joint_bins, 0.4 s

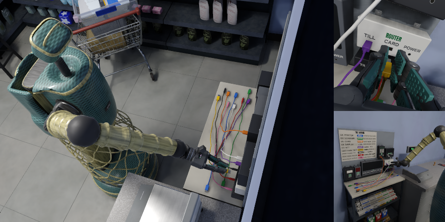R joints 136 16 19 112 15 49 148, 904 -171 179, 95 -1 -32, -1 -100 0, 15. Torso joints 653. Base. Camera 1036 -681 1503, -31 46 -83, 92 35 -15

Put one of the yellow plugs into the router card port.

122 125 128 111 129 117 126 18 128 128 128 128
